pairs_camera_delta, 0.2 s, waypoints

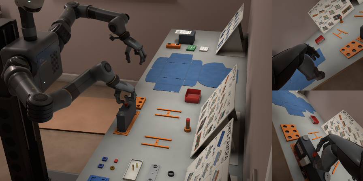R -45 60 1671, 3 88 47, 97 -14 20, 5, tips 18 31 107, 25 59 109, 6 44 75, -13 40 67. L -5 -163 1961, 3 88 47, -96 -11 27, 54, tips 17 -12 124, 27 -82 125, 6 -82 125, -13 -40 67. Base. Camera 1789, -3 -88 -47

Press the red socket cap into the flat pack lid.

R: position x=+0 y=+0 z=+0 grip=-4 thumb thumb_x=+0 thumb_y=+3 thumb_z=+0 index index_x=+0 index_y=-5 index_z=+0 middle middle_x=+0 middle_y=+0 middle_z=+0 ring ring_x=+0 ring_y=+0 ring_z=+0 | L: grip=-1 thumb thumb_x=+0 thumb_y=+1 thumb_z=+0 index index_x=+0 index_y=+0 index_z=+0 middle middle_x=+0 middle_y=+0 middle_z=+0 ring ring_x=+0 ring_y=-1 ring_z=-1 | base forward=+0 left=+0 turn_left=+0.0
